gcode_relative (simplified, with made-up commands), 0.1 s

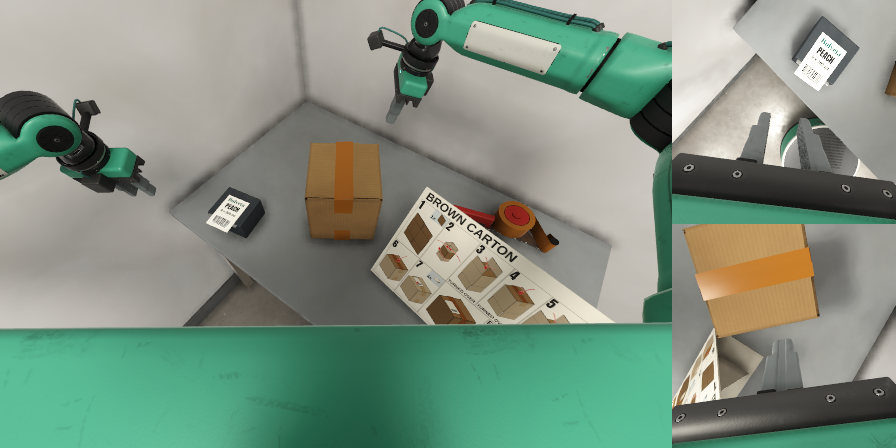R 684 -133 351, 2 21 -98, 100 -7 1, 0. L 505 412 310, 21 -4 -98, -2 -100 4, 30. Base. Head 0 58. Camera 125 3 786, 52 -1 -85, -1 -100 0

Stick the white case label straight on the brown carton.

M100 (base) 0.1 0.3 0.3
